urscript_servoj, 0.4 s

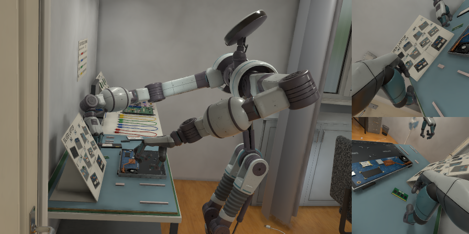R joints 78 20 -70 57 101 -77 -79, 779 -20 59, 0 0 -100, -29 96 0, 24, tips 24 28 133, 25 89 135, 8 55 92. L joints 5 101 -24 127 3 -29 76, 559 456 167, 37 17 -91, -90 33 -30, 16, tips 24 -32 133, 26 -84 135, 9 -54 93. Torso joints 545. Base. Camera 702 1826 751, -18 -95 -25, -98 15 11
servoj([1.3582, 0.3442, -1.2234, 0.9900, 1.7599, -1.3429, -1.3753]) # right
rq_move(205) # right
set_thumb([0.024, 0.028, 0.133]) # right
set_index([0.025, 0.089, 0.135]) # right
set_middle([0.008, 0.055, 0.092]) # right
servoj([0.0844, 1.7570, -0.4117, 2.2252, 0.0519, -0.5114, 1.3197]) # left
rq_move(220) # left
set_thumb([0.024, -0.032, 0.133]) # left
set_index([0.026, -0.084, 0.135]) # left
set_middle([0.009, -0.054, 0.093]) # left
set_torso([0.545])
set_base([0.000, 0.000, 0.0000])

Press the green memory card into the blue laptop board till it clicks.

servoj([1.3220, 0.3740, -1.2523, 1.0862, 1.7492, -1.2853, -1.3270]) # right
rq_move(204) # right
set_thumb([0.024, 0.027, 0.133]) # right
servoj([0.0862, 1.7582, -0.4124, 2.2264, 0.0513, -0.5121, 1.3211]) # left
rq_move(218) # left
set_base([0.000, 0.000, 0.0001])
